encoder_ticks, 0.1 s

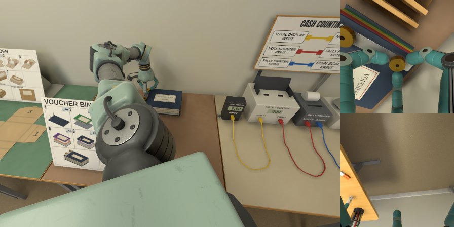R joints 38 106 -57 81 -101 89 105, 245 -707 199, 0 0 -100, 90 44 0, 142, tips 0 -101 134, 88 51 134, -88 50 134. L joints 110 102 -131 54 -104 83 55, 149 795 67, 0 0 -100, -60 80 0, 32, tips 0 24 133, 21 -12 133, -20 -12 132. Torso joints 408. Base. Head 72 47. Camera 47 76 642, 21 64 -74, 95 -32 0
2482,3252,1398,2970,901,3061,3239,142,0,-101,134,88,51,134,-88,50,134,3299,3213,555,2665,863,2989,2672,32,0,24,133,21,-12,133,-20,-12,132,408,0,0,2048,2862,2586

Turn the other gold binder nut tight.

2482,3251,1397,2970,901,3060,3239,142,0,-101,133,87,50,134,-88,50,134,3344,3220,535,2665,830,3005,3085,32,0,24,133,21,-12,133,-21,-11,132,408,0,0,2048,2860,2586
